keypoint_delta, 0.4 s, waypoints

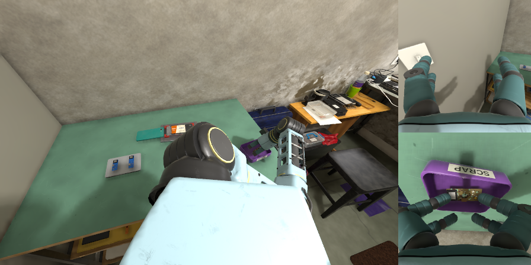R 271 582 477, -25 91 34, -82 -1 -58, 40, tips 19 -28 112, 19 28 112, -19 19 107, -19 -20 107. L -358 175 -421, -79 7 61, 61 12 78, 112, tips 19 66 131, 19 -66 131, -19 -66 131, -19 66 131. Base. Head -85 45. Camera 614, 0 71 71, 100 0 0

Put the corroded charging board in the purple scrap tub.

R499516500488500491513501509t500507496i500490493m500500500r500500500 L500500500500500500500500500 B500500500
